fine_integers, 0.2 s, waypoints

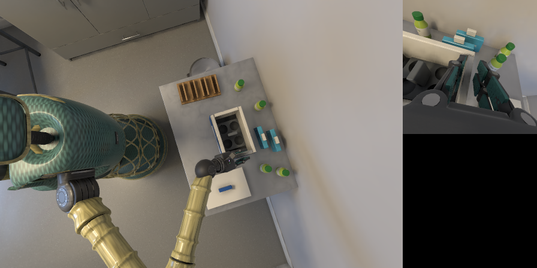R 778 -151 146, 78 16 -61, 19 -98 -1, 26. Base. Camera 599 -111 1154, 0 8 -100, 99 -12 -1
77847,-15053,14606,-27260,-2514,-13418,2638,0,0,0

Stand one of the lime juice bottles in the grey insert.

80384,-16818,17074,-27425,-1944,-13649,5608,1,2,-1
